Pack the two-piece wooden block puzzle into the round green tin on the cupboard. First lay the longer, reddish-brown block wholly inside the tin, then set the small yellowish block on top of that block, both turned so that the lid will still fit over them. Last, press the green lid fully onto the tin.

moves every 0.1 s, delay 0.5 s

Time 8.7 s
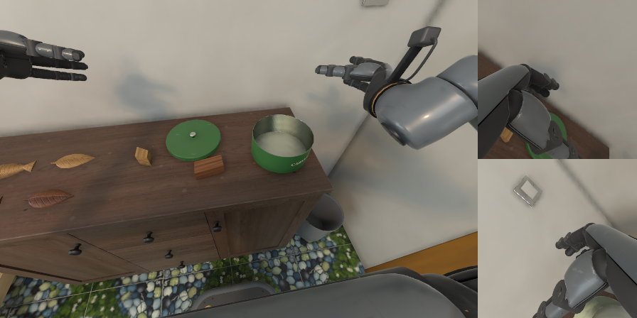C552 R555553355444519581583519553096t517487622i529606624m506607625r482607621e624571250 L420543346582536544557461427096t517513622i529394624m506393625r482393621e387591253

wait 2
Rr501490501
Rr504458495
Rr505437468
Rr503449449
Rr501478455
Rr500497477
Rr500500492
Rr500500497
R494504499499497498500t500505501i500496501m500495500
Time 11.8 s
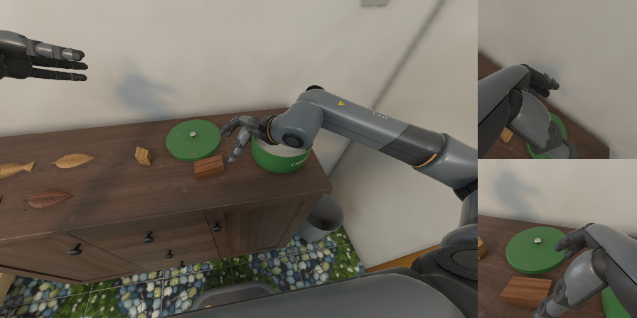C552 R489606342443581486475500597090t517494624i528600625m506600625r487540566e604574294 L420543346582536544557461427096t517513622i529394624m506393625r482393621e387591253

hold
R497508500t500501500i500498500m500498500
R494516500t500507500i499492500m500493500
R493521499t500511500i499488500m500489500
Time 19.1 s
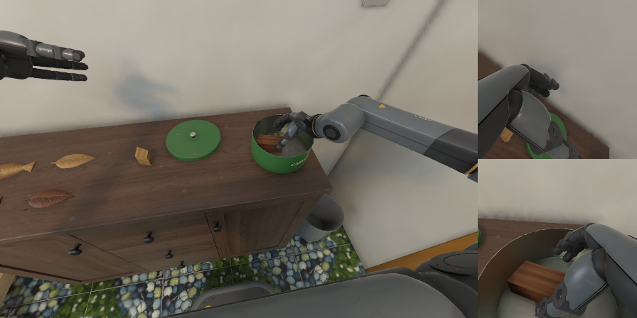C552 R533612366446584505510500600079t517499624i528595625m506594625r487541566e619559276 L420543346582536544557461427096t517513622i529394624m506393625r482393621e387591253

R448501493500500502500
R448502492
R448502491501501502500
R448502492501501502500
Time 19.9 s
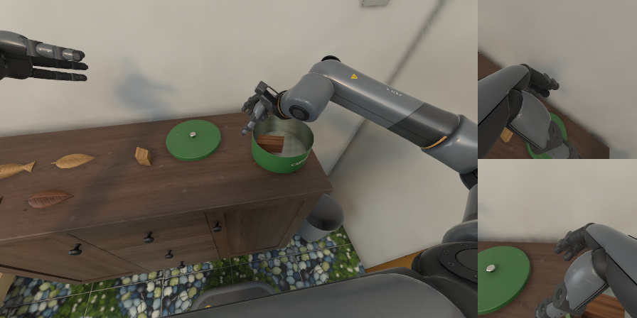C552 R500595361442581506511500599080t517498624i528595625m506595625r487541566e604568296 L420543346582536544557461427096t517513622i529394624m506393625r482393621e387591253

R448503492500501502500
R448504492501501502500
R449506492501500502500
R449509492500500502500e454508506
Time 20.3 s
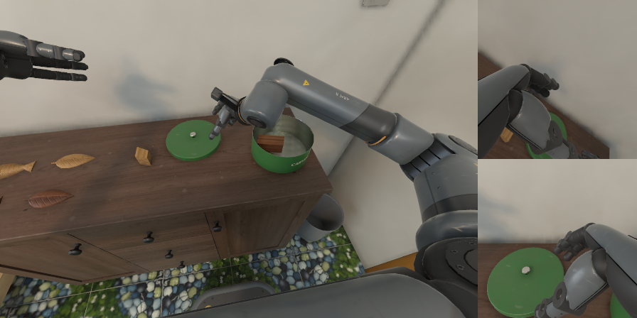C552 R477597358440580507511500599080t517498624i528595625m506595625r487541566e586575308 L420543346582536544557461427096t517513622i529394624m506393625r482393621e387591253

R451513492500501502500e455509502
R452518492501501502500e458501502
R456520493501500502500e464488505
R468518495500500502500e473483505
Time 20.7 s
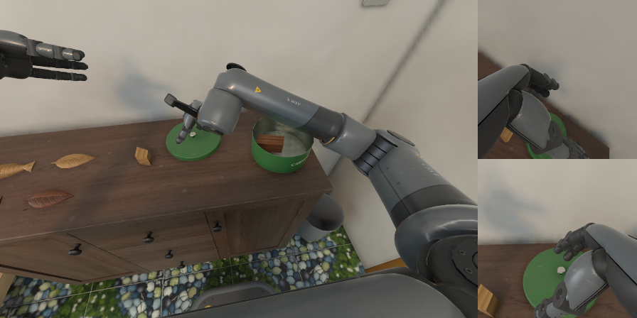C552 R455598354438578508512500599080t517498624i528595625m506595625r487541566e567578314 L420543346582536544557461427096t517513622i529394624m506393625r482393621e387591253

R479513498e481485504
R490507499e490492502
hold
hold
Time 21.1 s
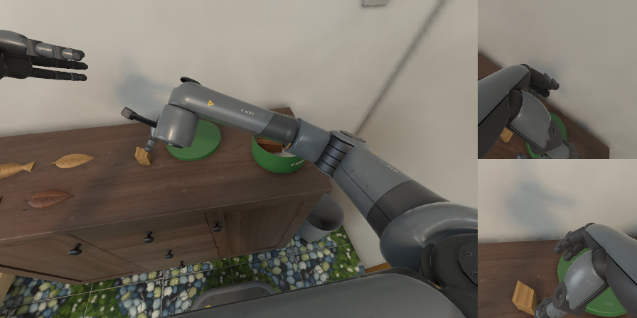C552 R433604351436577508513500599080t517498624i528595625m506595625r487541566e548578316 L420543346582536544557461427096t517513622i529394624m506393625r482393621e387591253

hold
R497508501t500502500i500498500m500498500e496496501
R493517501t500508500i499493500m500492500e492493501
R491524501t500511500i499489500m500489500e489490501
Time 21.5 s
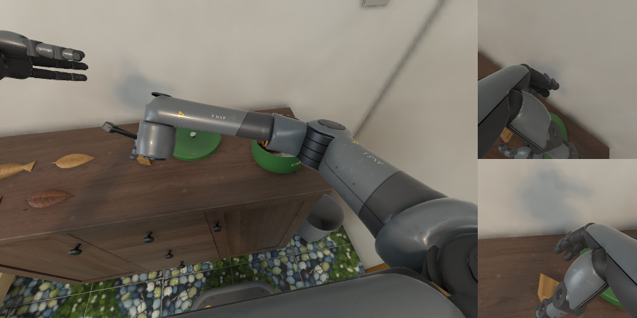C552 R425609350435576508513500599080t517498624i528595625m506595625r487541566e543574317 L420543346582536544557461427096t517513622i529394624m506393625r482393621e388591253

R493526502t500511500i499489500m500488500e489494500
R496523501t500510500i499490500m500488500
R499518500t500510500i499489500m500488500
R500510500t500509500i499488500m500487500
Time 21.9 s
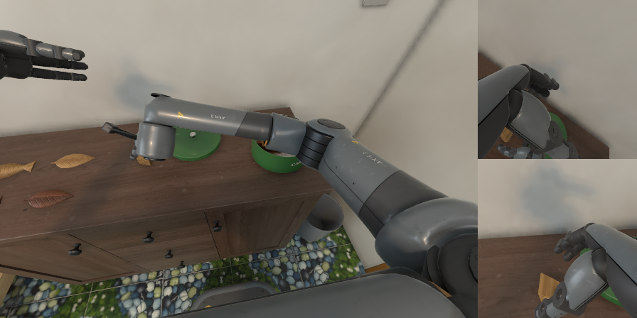C552 R424611350435576508513500599078t517500624i528594625m506594625r487541566e541572317 L420543346582536544557461427096t517513622i529394624m506393625r482393621e387591253

Rt500509500i499487500m500487500
Rt500510500i499493500m500494500
Rt500510500i499493500m500496500
Rt501508498i500494498m500495498r500500499
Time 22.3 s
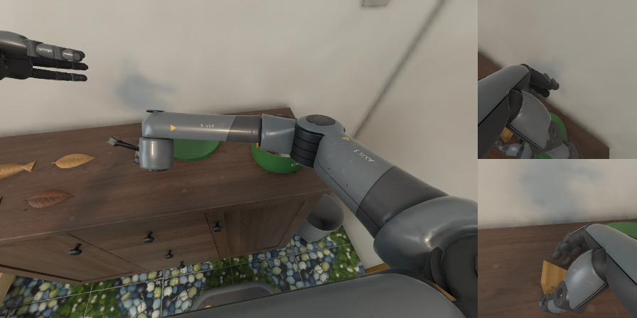C552 R422622350435576508513500599050t517513624i527580625m506578625r487541566e538572317 L420543346582536544557461427096t517513622i529394624m506393625r482393621e388591253

Rt502517494i499488496m500490495r500500497
Rt502524492i499486495m500487494
Rt503526492r500500497
Rt503528492i499485496m500487495r500500497
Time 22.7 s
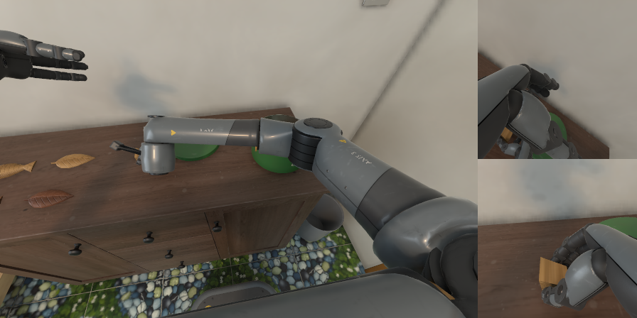C552 R422623350435576508513500599030t517521624i526569626m506567625r487541566e538573316 L420543346582536544557461427096t517513622i529394624m506393625r482393621e387591253

Rr500500497
Rr500500497
hold
Rr500501497
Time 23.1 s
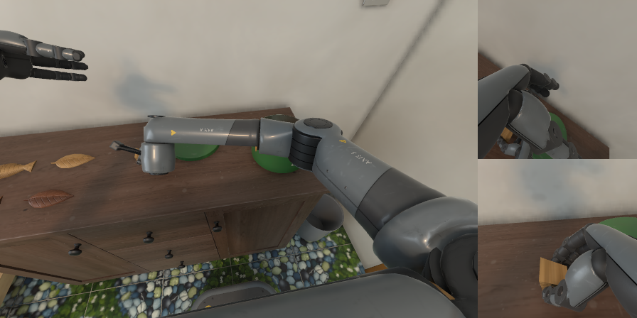C552 R422623350435576508513500599028t516522623i525567625m506565624r487541564e538573316 L420543346582536544557461427096t517513622i529394624m506393625r482393621e388591253

hold
R501498500
R501489500r500501499
R502478500500501500500
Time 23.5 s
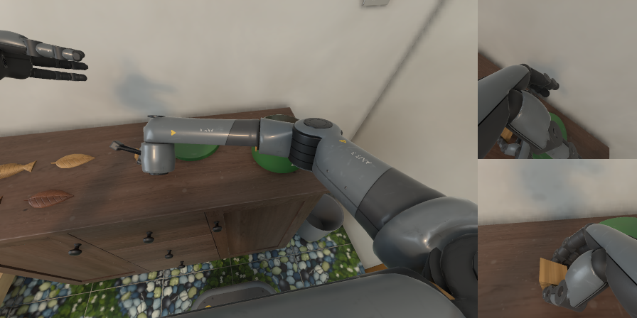C552 R422623350435576508513500599028t516522623i525567625m506565624r487541559e538573316 L420543346582536544557461427096t517513622i529394624m506393625r482393621e387591253

R508466501500502500500
R517459502500503500500
R530465504500503500500
R542475506500503500500
R549485507500503500500
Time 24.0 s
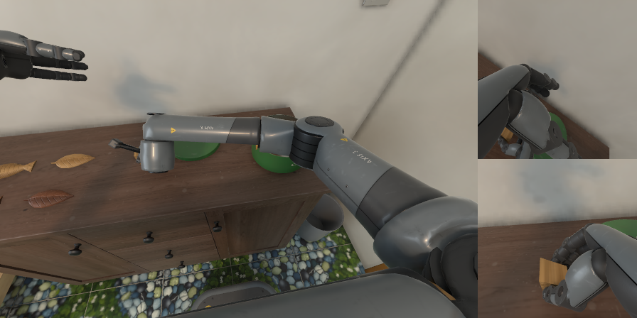C552 R422619350435576509513500599028t516522623i525567625m506565624r487542557e538570317 L420543346582536544557461427096t517513622i529394624m506393625r482393621e387591253

R552491507500504500500e548498498
R552494507500504500500e548497495
R552494507500503500500e547493492
R552493507500503500500
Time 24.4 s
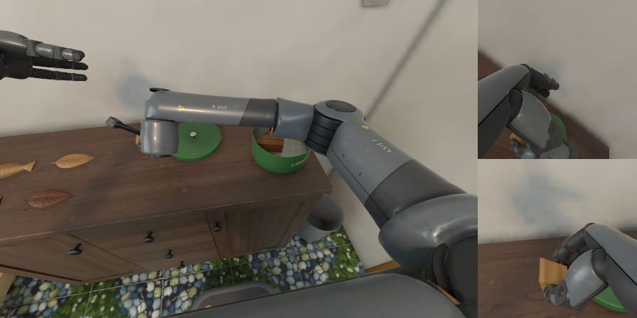C552 R434605352436576512518500598028t516522623i525567625m506565624r486542557e550564320 L420543346582536544557461427096t517513622i529394624m506393625r482393621e388591253

R552493507500504500500
R551493507499504500500
R552493508499503500500t505528492
R552493508500503499500
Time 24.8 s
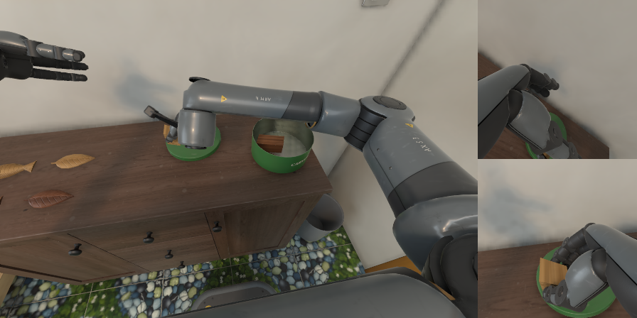C552 R456601355436575516523500597028t516522623i525567625m506565624r486542557e570561318 L420543346582536544556461427096t517513622i529394624m506393625r482393621e388591253

R551493507500504500500
R551494507500504500500
R551495507500503500500
R551497507500503500500
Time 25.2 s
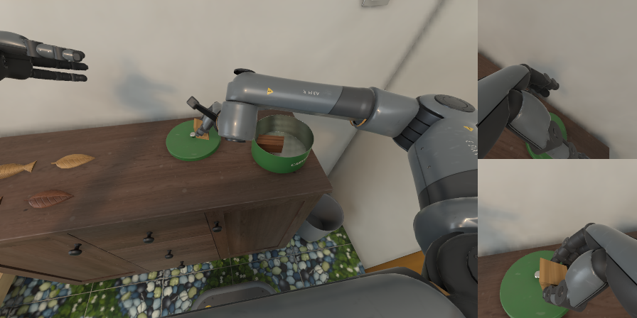C552 R478598359437575519528500596028t516522623i525567625m506565624r486542557e589556311 L420544346582536544557461427096t517513622i529394624m506393625r482393621e388591253

R551499507500503500500
R550502507500503500500
R547505507500503499500
R538506506500503499500
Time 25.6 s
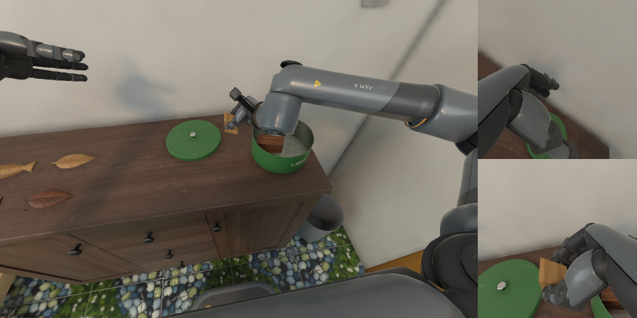C552 R501595362438575522533500594028t517522623i525567625m506564624r486542557e606549298 L420544346582536544557461427096t517513622i529394624m506393625r482393621e388591253

R525505504499502500500
R513503502
hold
hold
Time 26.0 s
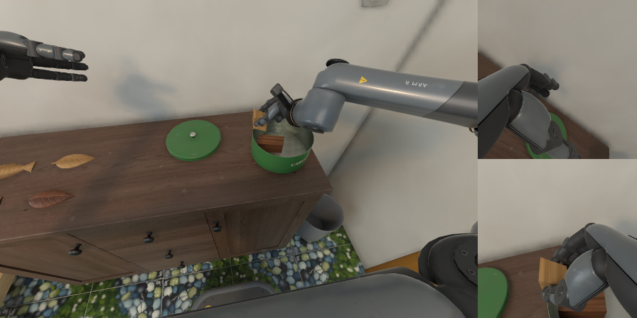C552 R522596365439575525538499593028t517522623i525567625m506564624r486542557e615542284 L420543346582536544557461427096t517513622i529394624m506393625r482393621e387591253

hold
R500508500
R500518500
R500526500t502528492m500488496
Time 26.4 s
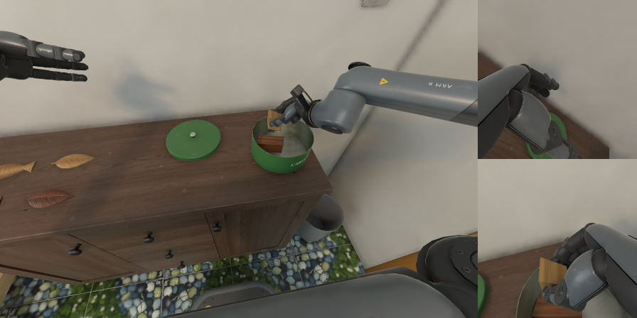C552 R529598366440576525539500592028t517522623i525567625m506564624r486542557e617539280 L420544346582536544557461427096t517513622i529394624m506393625r482393621e387591253

R500528501
R500523500
R500516499
R500511500
R500509500
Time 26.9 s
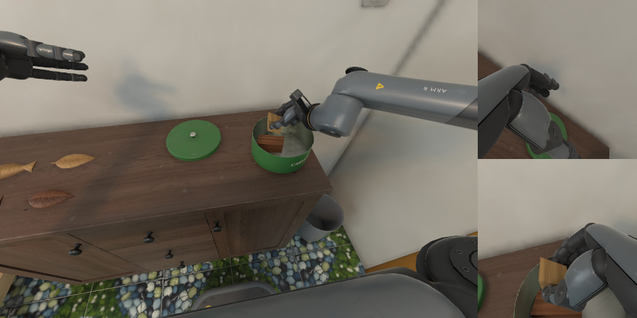C552 R529603366440576525539500592028t517522623i525567625m506564624r486542557e617542281 L420544346582536544557461427096t517513622i529394624m506393625r482393621e387591253

R500505500t504526492
R501502500
hold
R500502500500501500500
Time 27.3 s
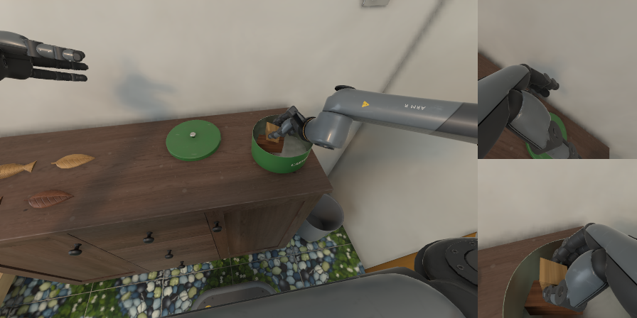C552 R529612366440576525539500592028t516522623i525567625m506565625r486542557e617546283 L420544346582536544557461427096t517513622i529394624m506393625r482393621e387591253

hold
hold
R500501500t502520495i499489497m500491496
Rt501507499i500496499m500497499
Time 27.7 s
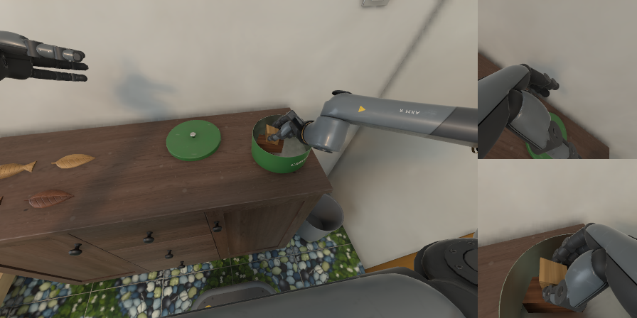C552 R529613366440575526539500592028t517522623i525567625m506565625r486542557e617547283 L420543346582536544557461427096t517513622i529394624m506393625r482393621e388591253

R501500500t500499500i500501500m500501500
Rt500499500i500501500m500501500
Rt500499500i500502500m500502500
Rt500498500i500502500m500502500
Rt500496500i501506500m500507500r500499501
Rt500492500i501510500m500512500r500499505
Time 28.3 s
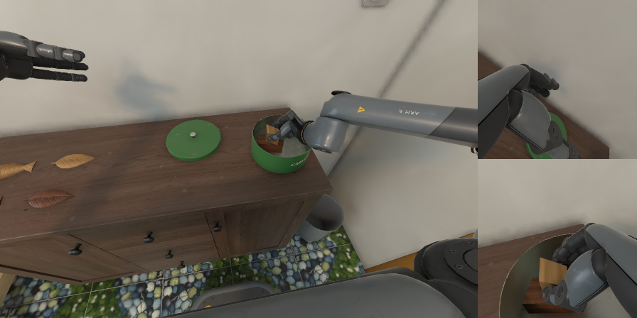C552 R529613366440575526540500592030t517520623i525568625m506566625r486542557e617547283 L420544346582536544557461427096t517513622i529394624m506393625r482393621e387591253

Rt500495500r500498506
Rt500499500r500499506
Rr500499505
R500497500t500499500i500502500m500502500
R499488500500499500500t500497500i500503500m500504500r500500502
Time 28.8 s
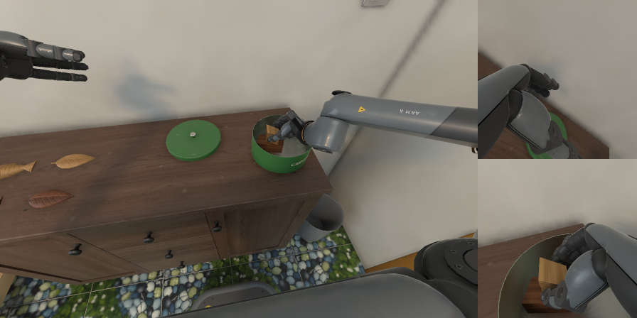C552 R529613366440575526540500592042t517515624i526575625m506573625r487541559e616547283 L420543346582536544557461427096t517513622i529394624m506393625r482393621e387591253

R498476500500498498500
R491464501500493493500
R481460502500489489500e493485509
R467469505500487487500
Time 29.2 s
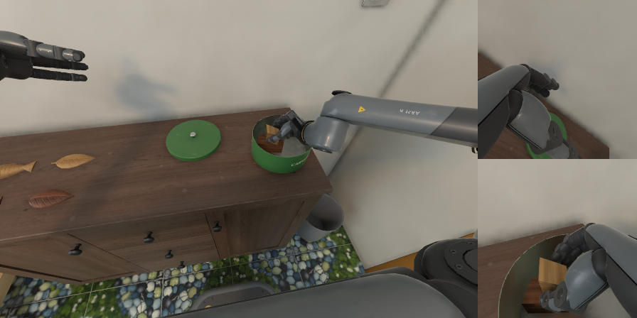C552 R529613366440575526540500592050t517514623i527580625m506580625r487540566e617547283 L420543346582536544557461427096t517513622i529394624m506393625r482393621e387591253

R455483507500487487500
R449494507499486487500
R448500507500486487500
R448502507500487487500
